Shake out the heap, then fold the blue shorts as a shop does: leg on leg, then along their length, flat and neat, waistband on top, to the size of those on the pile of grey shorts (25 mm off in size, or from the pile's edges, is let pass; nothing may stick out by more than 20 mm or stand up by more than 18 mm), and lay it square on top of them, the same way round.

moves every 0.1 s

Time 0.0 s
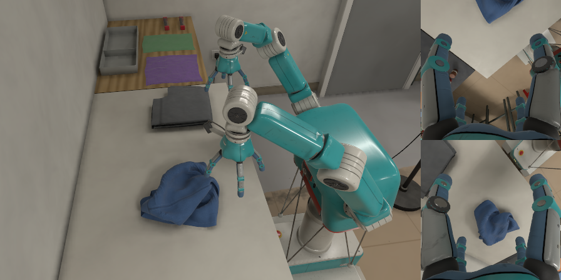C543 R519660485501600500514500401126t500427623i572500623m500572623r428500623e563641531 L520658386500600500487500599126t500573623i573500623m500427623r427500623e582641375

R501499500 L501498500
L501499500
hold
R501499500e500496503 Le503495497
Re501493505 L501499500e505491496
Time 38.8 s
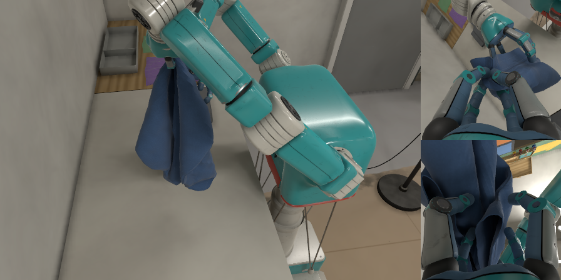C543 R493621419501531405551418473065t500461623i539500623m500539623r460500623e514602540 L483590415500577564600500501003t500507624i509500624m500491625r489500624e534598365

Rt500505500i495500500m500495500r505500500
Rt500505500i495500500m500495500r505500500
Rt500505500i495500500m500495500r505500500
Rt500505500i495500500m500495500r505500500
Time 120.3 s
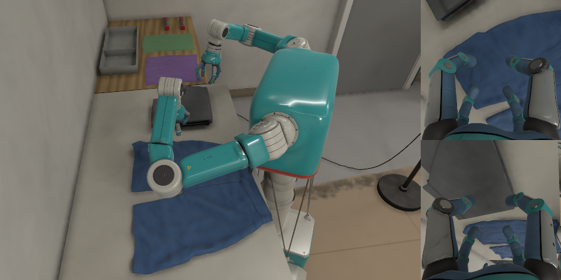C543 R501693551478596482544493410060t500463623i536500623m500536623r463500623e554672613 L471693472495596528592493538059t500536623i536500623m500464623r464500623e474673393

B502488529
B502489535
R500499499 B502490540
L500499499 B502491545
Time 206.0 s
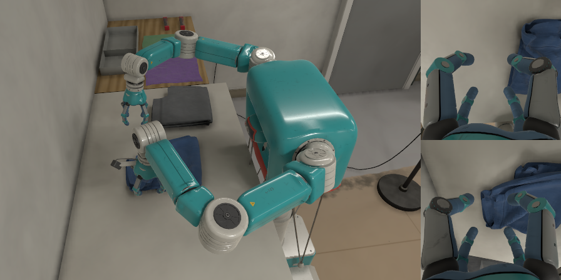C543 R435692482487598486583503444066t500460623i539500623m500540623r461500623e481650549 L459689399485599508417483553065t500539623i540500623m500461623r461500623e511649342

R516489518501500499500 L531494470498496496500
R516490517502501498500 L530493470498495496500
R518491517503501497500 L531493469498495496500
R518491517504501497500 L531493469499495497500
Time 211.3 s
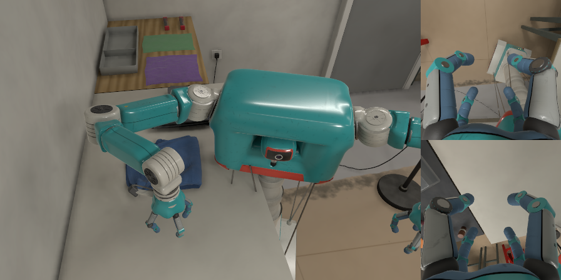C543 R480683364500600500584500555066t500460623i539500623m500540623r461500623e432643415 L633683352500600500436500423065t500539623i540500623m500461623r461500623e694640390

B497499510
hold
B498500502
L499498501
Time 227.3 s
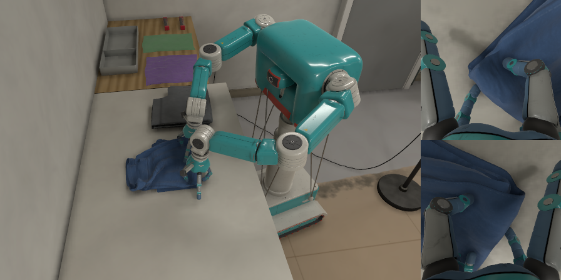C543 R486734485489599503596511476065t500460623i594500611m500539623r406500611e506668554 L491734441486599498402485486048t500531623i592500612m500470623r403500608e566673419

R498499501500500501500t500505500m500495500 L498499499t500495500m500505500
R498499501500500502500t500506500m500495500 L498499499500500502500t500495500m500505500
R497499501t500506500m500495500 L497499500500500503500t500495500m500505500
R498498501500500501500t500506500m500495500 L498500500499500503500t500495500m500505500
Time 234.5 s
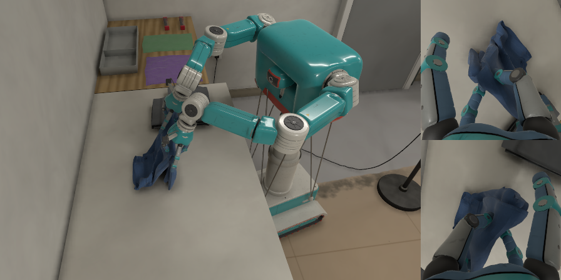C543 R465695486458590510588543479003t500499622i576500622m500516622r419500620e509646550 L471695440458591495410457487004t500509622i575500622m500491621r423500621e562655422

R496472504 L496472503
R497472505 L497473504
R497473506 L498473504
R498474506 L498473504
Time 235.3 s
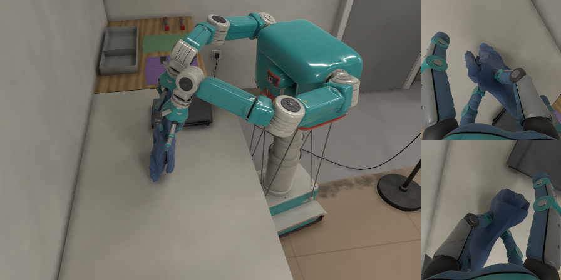C543 R462674490458590510588543478003t500499622i576500622m500516622r419500620e511636551 L468674444458591494410457487004t500509622i575500622m500491621r424500621e558644428

R499477506 L499477505
R499478507 L499478505
R499479507 L499479505
R499480506 L499481505
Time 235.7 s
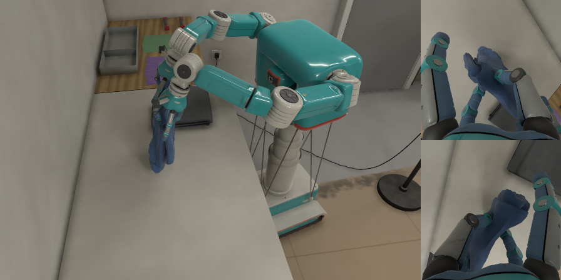C543 R461666492458590510588543478003t500499622i576500622m500516622r419500620e512632552 L467665446458591494410457487004t500509622i575500622m500491621r424500621e556639432

R499487504 L500487503
hold
hold
hold
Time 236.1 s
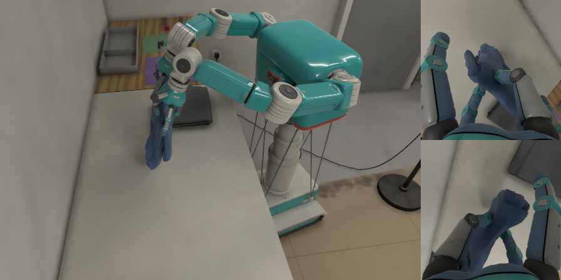C543 R460663493458590511588543478003t500499622i576500622m500516622r419500620e513630552 L467663447458591494410457487004t500509622i575500622m500491621r424500621e555638434

hold
hold
hold
hold
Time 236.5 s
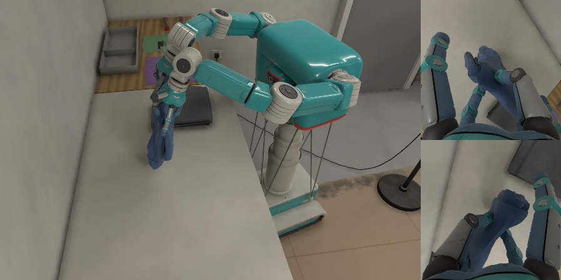C543 R460663493458590511588543478003t500499622i576500622m500516622r419500620e513630552 L467662447458590494410457487004t500509622i575500622m500491621r424500621e555638434

hold
hold
hold
hold
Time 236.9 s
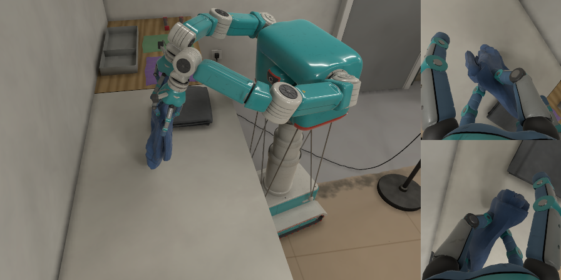C543 R460663493458590511588543478003t500499622i576500622m500516622r419500620e513630552 L467662447458590494410457487004t500509622i575500622m500491621r424500621e555638434

hold
hold
hold
hold
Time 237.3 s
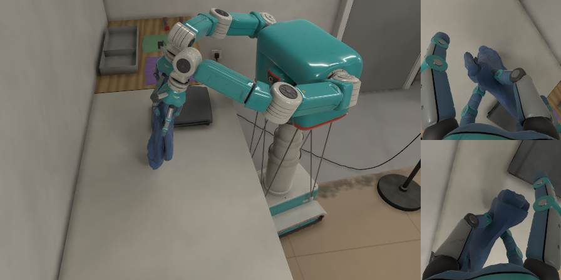C543 R460663493458590511588543478003t500499622i576500622m500516622r419500620e513630552 L467663447458590494410457487004t500509622i575500622m500491621r424500621e555638434

hold
hold
hold
hold
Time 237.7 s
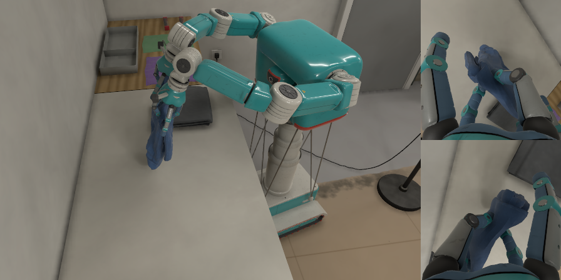C543 R460663493458590511588543478003t500499622i576500622m500516622r419500620e513630552 L467663447458590494410457487004t500509622i575500622m500491621r424500621e555638434

hold
hold
hold
B500500499
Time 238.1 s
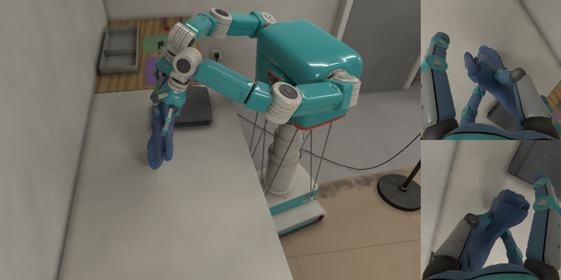C543 R460663493458590511588543478003t500499622i576500622m500516622r419500620e513630552 L467663447458590494410457487004t500509622i575500622m500491621r424500621e556638434

B500500491
B500500475
B500500457
R500497504 L500498502 B500498444
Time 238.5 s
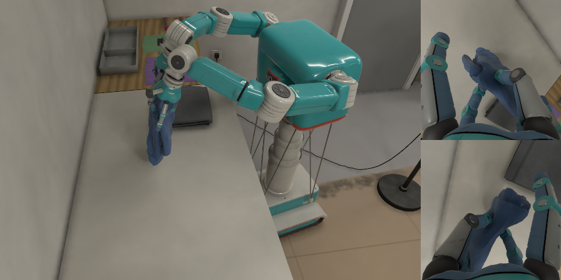C543 R458663502459590513586543473003t500499622i576500622m500516622r419500620e514630557 L461662455457590497410457493004t500509622i575500622m500491621r424500621e549638436

B500496438
B500494436
L500499500 B500491438
R500499501 L501499500 B500489447
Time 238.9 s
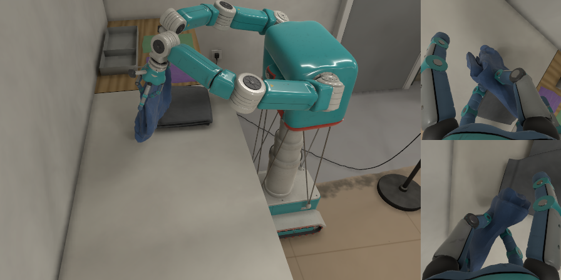C543 R453663529462590521579543457003t500499622i576500622m500516622r419500620e518630572 L447662482458590505410457511004t500509622i575500622m500491621r424500621e529638447

B500486462
R501499499 L501499497 B500484478
hold
L503497498
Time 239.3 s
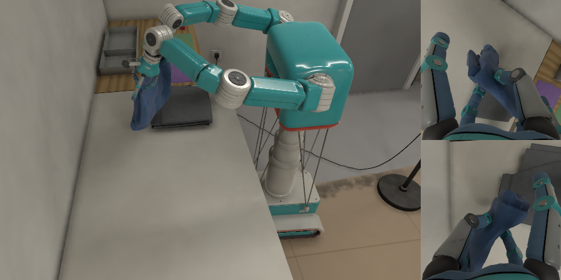C543 R451663539464590523576543451003t500499622i576500622m500516622r419500620e520630577 L442663493458591508411458517004t500509622i575500622m500491621r424500621e522638452

R502497500
R501498500500500500500 L501498499
hold
hold
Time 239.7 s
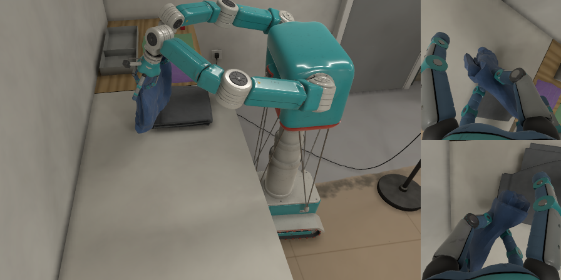C543 R452663539464590523576543451003t500499622i576500622m500516622r419500620e521630577 L443663493458590508411457517004t500509622i575500622m500491621r424500622e523638452

hold
R501498501
hold
hold
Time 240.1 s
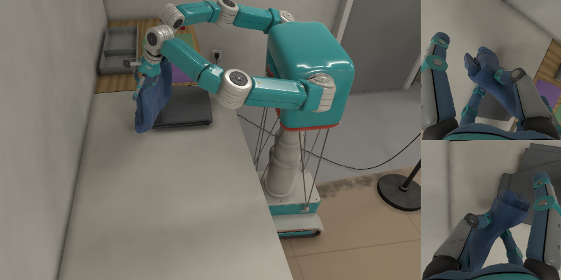C543 R452663539464590523576543451003t500499622i576500622m500516622r419500620e521630577 L443663493458590508411457517004t500509622i575500622m500491621r424500622e523638452

R502498500 L502498500 B500500500
hold
hold
hold
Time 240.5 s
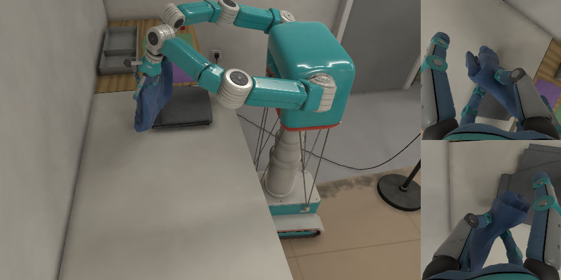C543 R453663539464590524576543451004t500499622i576500622m500516622r418500620e521630577 L443662493458590508411457518004t500509622i575500622m500491621r424500622e523638452

R500499499 L500499498
hold
hold
L502497500500500500500
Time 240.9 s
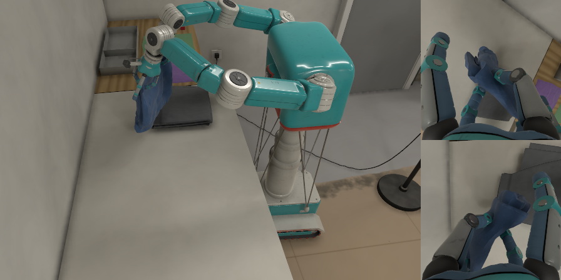C543 R452663539464590524576543451004t500499622i576500622m500516622r418500620e521631577 L443663493458590508411457517004t500509622i575500622m500491621r424500622e523638452

hold
R500498502500499500500 L501498501
R496498507500498500500 L500499507500498501500
R491499513500497501500 L499499514500496501500
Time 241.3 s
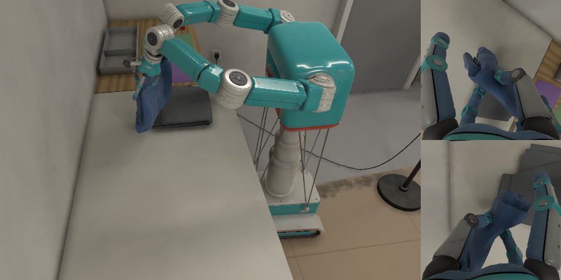C543 R451663540464590523577543452004t500499622i576500622m500516622r418500620e521630578 L443663494458590508411457516004t500509622i575500622m500491621r424500622e522638453

R488500516500496501500 L499500519500495501500
R488500517500496501500 L499500520500496500500
R490500516500496500500 L499500519500496501500
R490499517500495500500 L499500519499495501500
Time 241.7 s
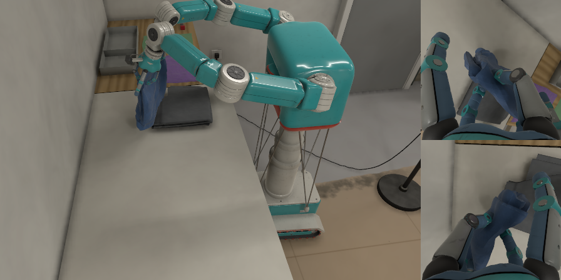C543 R446664546462590521579543456003t500499622i576500622m500515622r418500619e518631584 L442664502457590505411456510004t500509622i575500622m500491621r424500622e521637460

R490500517500495501500 L499501519500495501500
R491501517500496501500 L499501519500495501500
R492501517500496501500 L499502518500495501500
R492500516500495501500 L499502517500494501500
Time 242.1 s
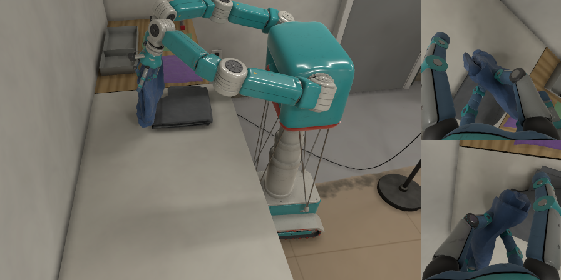C543 R441665554460590518581544462003t500499622i576500622m500515622r418500619e516631592 L441665509456590501410456503004t500509622i575500622m500491621r424500622e521637468

R492501516500494501500 L499502516500494501500
R493502515500495500500 L499503516500494501500
R494502515500495501500 L501504514500495501500
R495502514500495501500 L504506512500495501500
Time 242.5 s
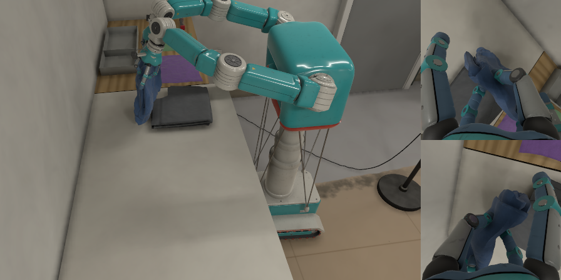C543 R438666560458589515584545469003t500499622i576500622m500515622r418500619e514632599 L440667516455589497411455495004t500509622i575500622m500491621r424500622e521638476

R497504513500495501500 L508510508500496502500
R500507511500496501500 L511514507
R505512509500497502500 L513515505500499502500
R509516509499498502500 L515514505500498502500
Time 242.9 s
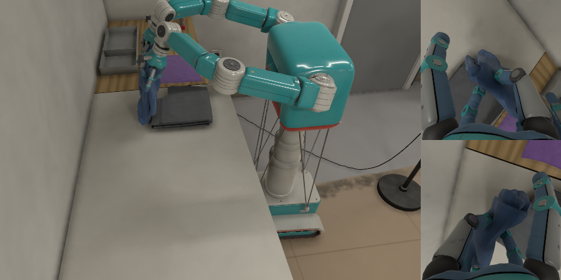C543 R437671565455589512585546474003t500499622i576500622m500516622r418500619e513634608 L443673519452588496413452491004t500509622i575500622m500491621r424500622e520640472

R513517509499498502500 L516514506
R514516508500499502500 L515514506
R514515508 L515514506499500501500
R515514509500500501500 L516513506
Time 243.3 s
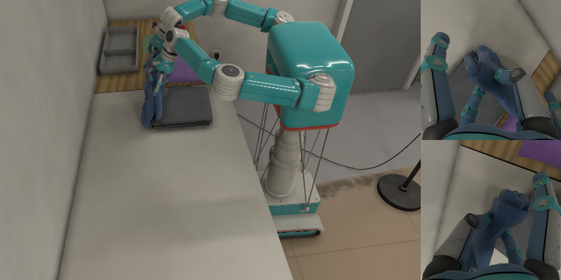C543 R443678568453587511584548476003t500499622i576500622m500516622r418500619e513637619 L449680522451587495414450490004t500509622i575500622m500491621r424500622e519643468

R516513509 L516513506
R516513509500501501500 L516512506499500501500
R516514509500501502500 L516513505
R517514509 L516513505500500501500
